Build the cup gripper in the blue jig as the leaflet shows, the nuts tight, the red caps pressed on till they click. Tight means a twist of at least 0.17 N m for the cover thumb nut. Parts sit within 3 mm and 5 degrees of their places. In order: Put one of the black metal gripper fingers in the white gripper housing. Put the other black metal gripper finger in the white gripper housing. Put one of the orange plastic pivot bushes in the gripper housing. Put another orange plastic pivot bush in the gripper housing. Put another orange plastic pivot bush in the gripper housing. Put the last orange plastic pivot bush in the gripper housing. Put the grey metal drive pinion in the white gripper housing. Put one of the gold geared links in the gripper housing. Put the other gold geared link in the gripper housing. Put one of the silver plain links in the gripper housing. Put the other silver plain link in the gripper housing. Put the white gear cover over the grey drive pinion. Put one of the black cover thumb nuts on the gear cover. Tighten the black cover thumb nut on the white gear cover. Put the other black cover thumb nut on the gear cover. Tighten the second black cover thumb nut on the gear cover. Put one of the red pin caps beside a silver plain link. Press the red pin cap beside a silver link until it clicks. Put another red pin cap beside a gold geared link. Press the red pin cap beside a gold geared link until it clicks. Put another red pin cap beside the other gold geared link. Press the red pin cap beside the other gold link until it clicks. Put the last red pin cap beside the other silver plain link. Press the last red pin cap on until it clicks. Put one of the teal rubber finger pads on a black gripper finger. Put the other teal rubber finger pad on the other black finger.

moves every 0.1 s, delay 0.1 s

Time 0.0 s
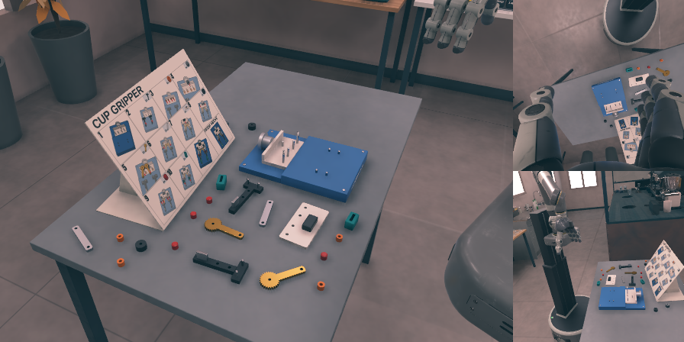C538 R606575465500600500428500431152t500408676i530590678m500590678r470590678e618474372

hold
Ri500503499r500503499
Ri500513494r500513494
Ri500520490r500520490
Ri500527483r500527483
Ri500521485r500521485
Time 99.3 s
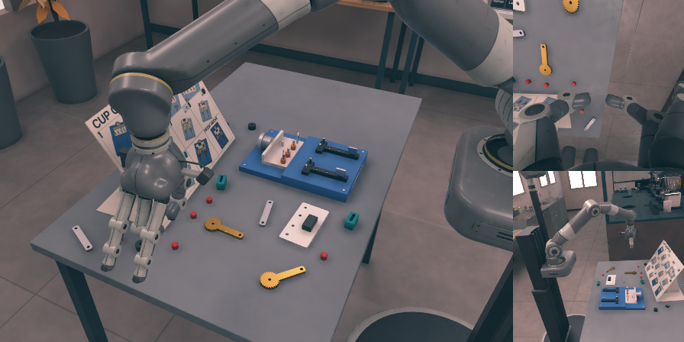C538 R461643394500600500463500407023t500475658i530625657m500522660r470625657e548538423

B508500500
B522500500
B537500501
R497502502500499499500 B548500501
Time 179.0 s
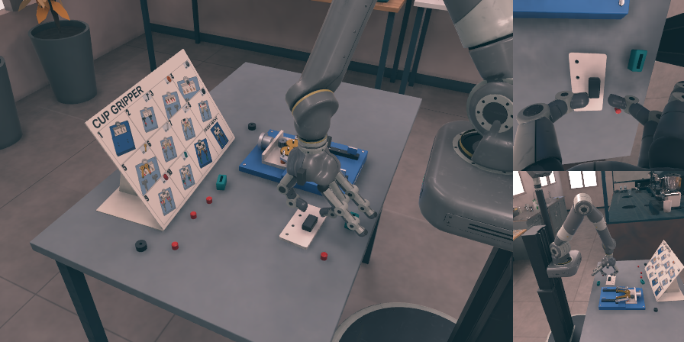C538 R535673436509599495587490452029t500472658i530625657m500525661r470623659e572520466

R498502500
R498505500
R498513500
R499519500
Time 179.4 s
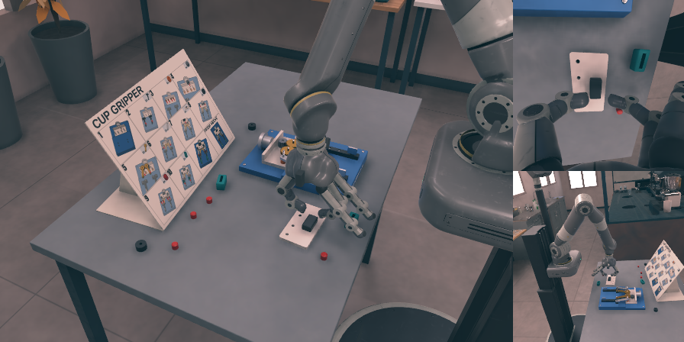C538 R534675436509599495587490452029t500472658i530625657m500525661r470623659e571521467

R500518500
R501513500
R501508500
R500505500
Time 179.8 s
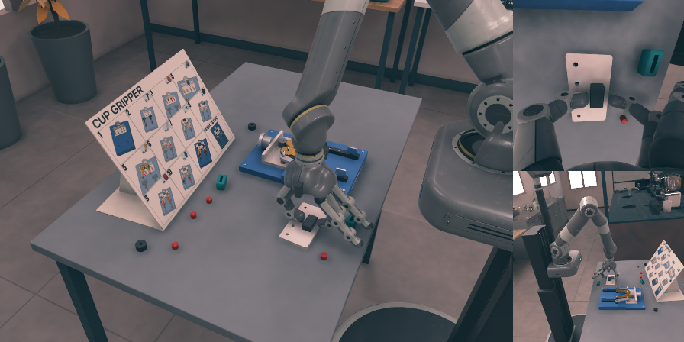C538 R535682436509599495587489452029t500472658i530625657m500525661r470623659e564525467

R499503500
hold
hold
Rt500504500m500495499r500502498
Rt500505500m500494499
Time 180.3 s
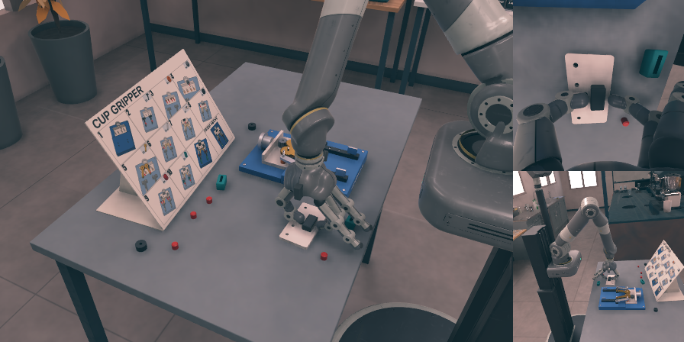C538 R534683436509599495587490452029t500473658i530625657m500525661r470623659e563526467

hold
Rt500500499m500495500
Rm500498499r500502498
Rt500502498i500497503m500494497r500499500
R500500501t500506497i500493506m500491495r500496504
Rt500507497i500491508m500490495r500493505
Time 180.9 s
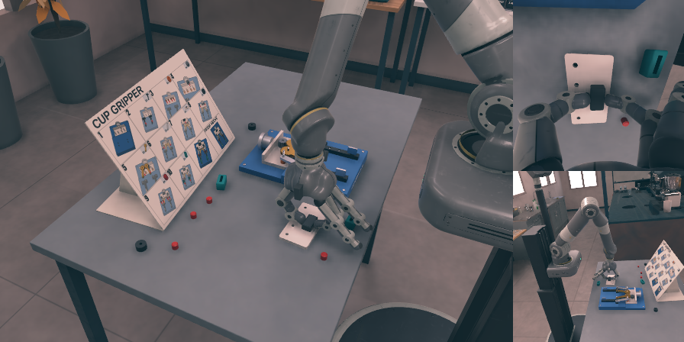C538 R534683436509599495587490452021t500475658i530624657m500519660r470621661e563526467

Rt500508497i500492506r500493505
R500500500i500492506m500490496r500492506
R501501500i500493505r500492505
Rr500493505
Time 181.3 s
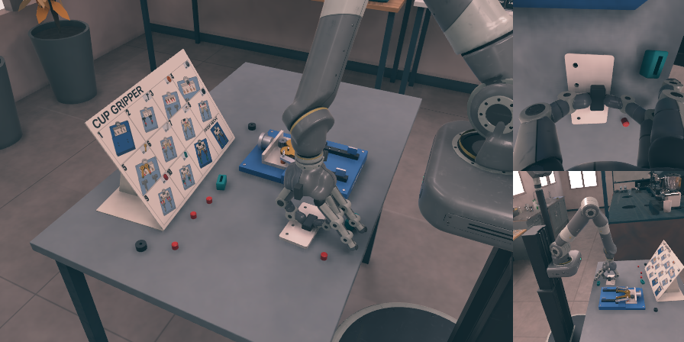C538 R534683436509599495587490452018t500477657i530611668m500519659r470612667e563526467

Rm500489495r500496502
R500500500i500501499r500496502
Rr500499500
R500497500r500496502
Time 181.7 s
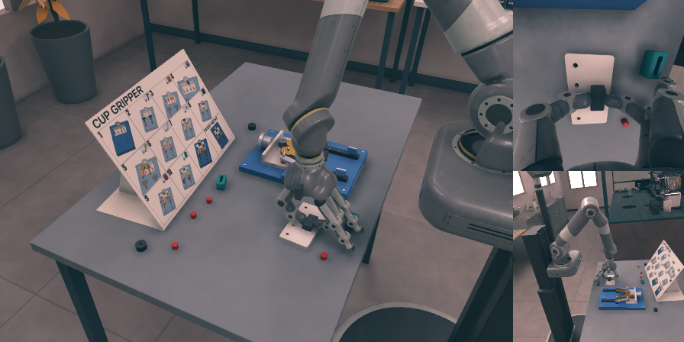C538 R535683436509599495587490452018t500477657i530605672m500519659r470604672e563526467

R500493500r500495502
R500488500
R500484500r500495502
R499485504r500495502
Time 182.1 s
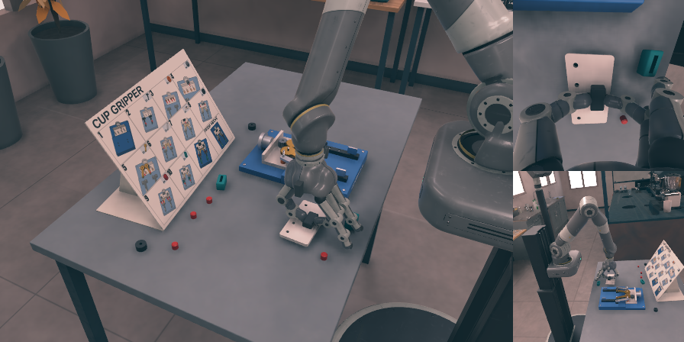C538 R535680436509599495587490452018t500477657i530603674m500519659r470599674e567523467

R498488509500501500500
R497491514500505500500
R497492517500510500500
R496492518500516500500
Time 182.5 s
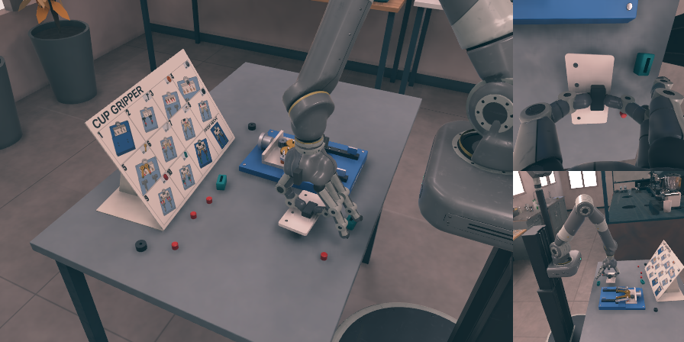C538 R534675440509599495586490449018t500477657i530603674m500519659r470595676e571521468

R495492520500521500500
R495491523500527500500
R495491526500531500500
R495490527500534500500
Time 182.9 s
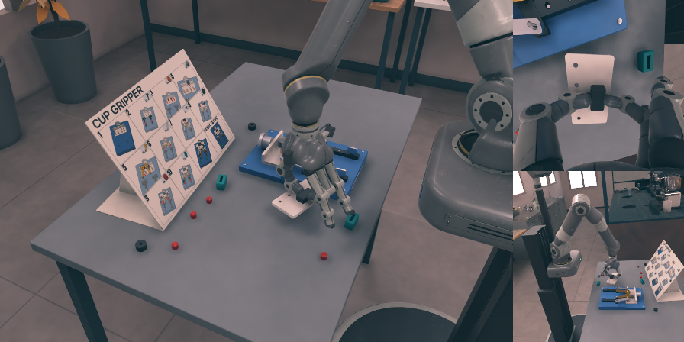C538 R531671448507599493565490425018t500477657i530603674m500519659r470595676e577519470

R495491526500535500500
R495491525501535500500
R495491524501536500500
R495491523500536500500
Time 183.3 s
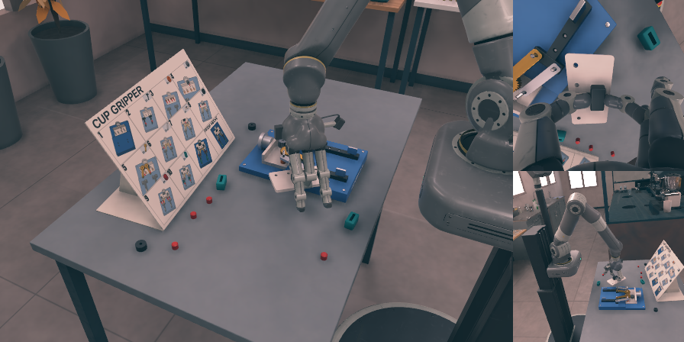C538 R529667460502600490517490402018t500477657i530603674m500519659r470595676e583517470

R496491524500535501500
R496492523501535500500
R496492522501535500500
R495492522501535500500
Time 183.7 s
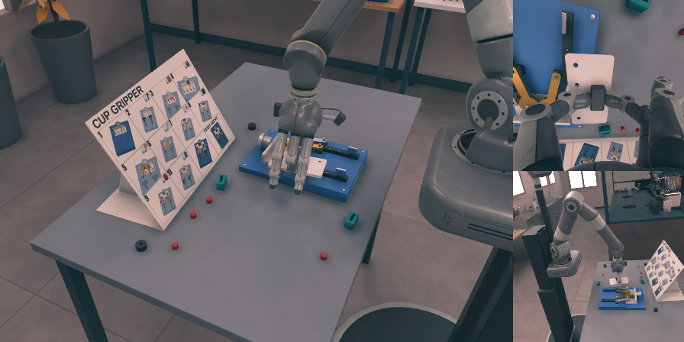C538 R526663471496600491456491410018t500477657i530603674m500519659r470594676e586514467

R495492523500535500500
R495492524500536500500
R495492524501536500500
R495493524501535500500
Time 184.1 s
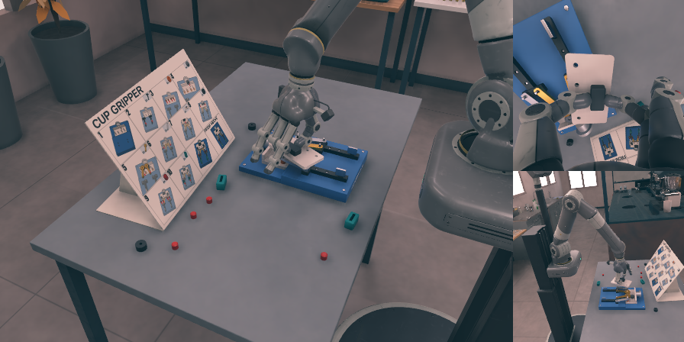C538 R524660481493600494420491441018t500477657i530603674m500519659r470594676e586513465

R495493525500535500500
R495494526500535500500
R494495526501534500500
R494497525501530500500
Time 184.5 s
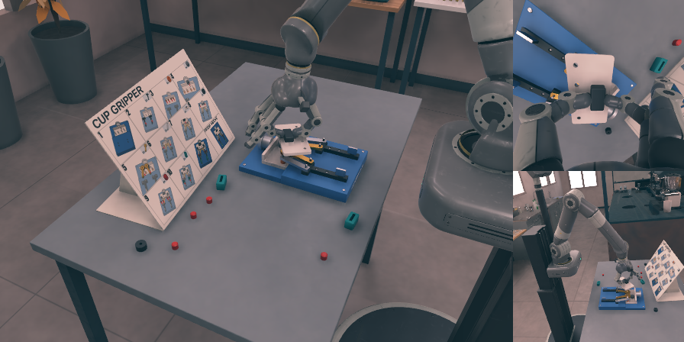C538 R522657492491600499401491492018t500477657i530603674m500519659r470594676e583512462

R495499523501525500500
R496503520500520500500
R496506516500516500500
R497511511501510500500
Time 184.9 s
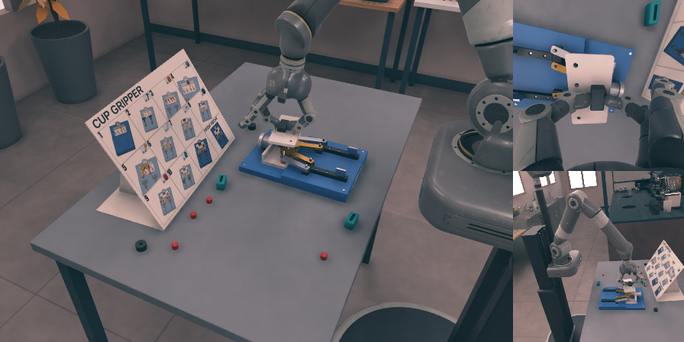C538 R519657502492600503406491532018t500477657i530603674m500519659r470594676e579514463

R498514508501505500500
R500514505
R500510502
R500505500
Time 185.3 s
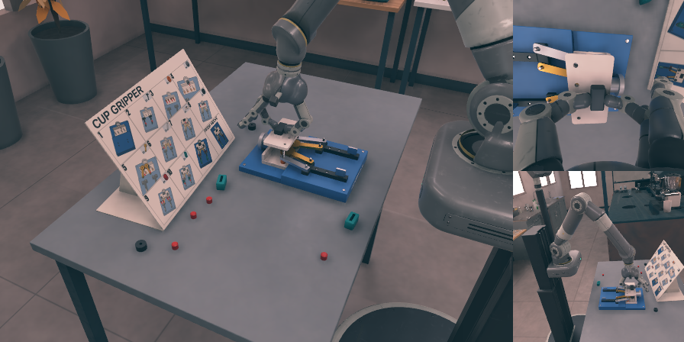C538 R518663506492600504410491542018t500477657i530603674m500519659r470594676e574518466

hold
hold
R500500500
R499501501499501499500
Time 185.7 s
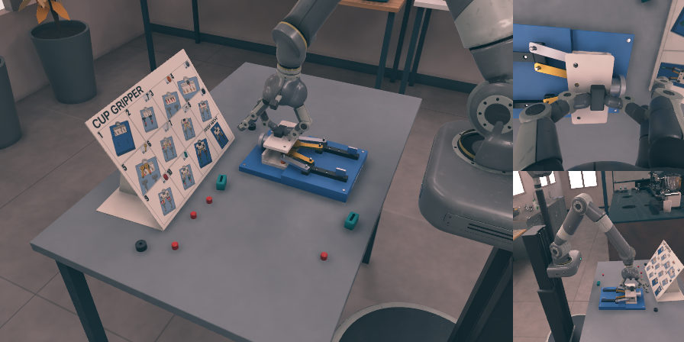C538 R518665506492600504410491542018t500477657i530603674m500519659r470594676e573519466

hold
R499501501
R501503499
R501505499
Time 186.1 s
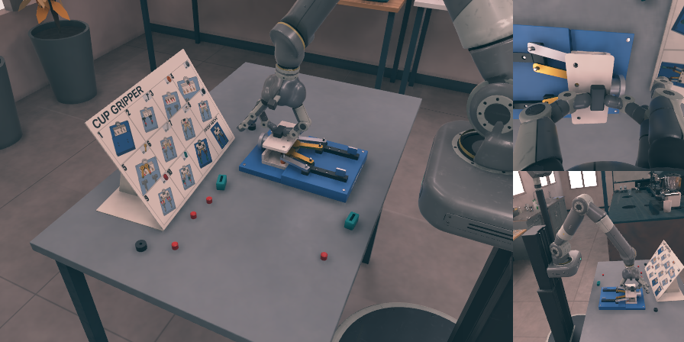C538 R518665507493600504410492542018t500477657i530603674m500519659r470594676e573519467

R500506500
R500506500
R500506500
R500505500
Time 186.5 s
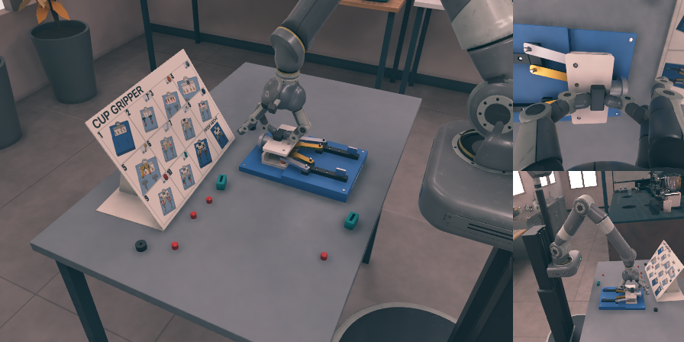C538 R518668506493600504410492542018t500477657i530603674m500519659r470594676e572521468

R500504500
R500503500
hold
hold
